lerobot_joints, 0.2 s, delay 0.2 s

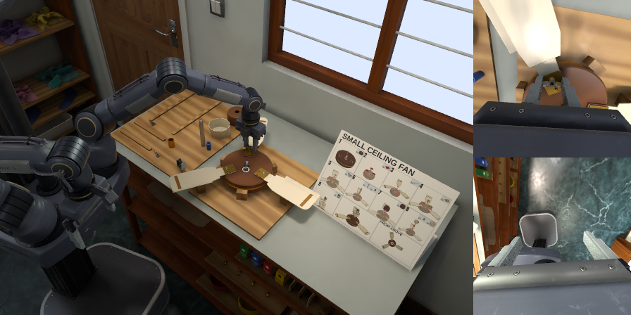R joints -4 7 15 90 -21 90 20, 395 -206 399, 0 0 -100, 0 -100 0, 110. L joints 9 52 -43 66 19 58 32, 521 498 106, 1 1 -100, 97 -24 1, 32. Torso joints 577. Base. Camera 948 -627 1201, -29 66 -69, 92 39 -1
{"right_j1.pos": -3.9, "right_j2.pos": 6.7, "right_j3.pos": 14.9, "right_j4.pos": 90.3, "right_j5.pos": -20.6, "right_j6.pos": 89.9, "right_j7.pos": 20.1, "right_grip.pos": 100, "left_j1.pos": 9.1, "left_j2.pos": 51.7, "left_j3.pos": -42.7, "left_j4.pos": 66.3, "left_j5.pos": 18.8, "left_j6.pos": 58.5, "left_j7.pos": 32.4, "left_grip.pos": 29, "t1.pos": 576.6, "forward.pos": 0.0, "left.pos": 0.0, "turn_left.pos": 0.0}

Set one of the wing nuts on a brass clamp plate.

{"right_j1.pos": -3.9, "right_j2.pos": 6.7, "right_j3.pos": 14.9, "right_j4.pos": 90.3, "right_j5.pos": -20.6, "right_j6.pos": 89.9, "right_j7.pos": 20.1, "right_grip.pos": 100, "left_j1.pos": 14.9, "left_j2.pos": 48.4, "left_j3.pos": -30.0, "left_j4.pos": 66.8, "left_j5.pos": 6.5, "left_j6.pos": 56.8, "left_j7.pos": -15.7, "left_grip.pos": 0, "t1.pos": 576.5, "forward.pos": -0.1, "left.pos": -0.1, "turn_left.pos": 0.0}
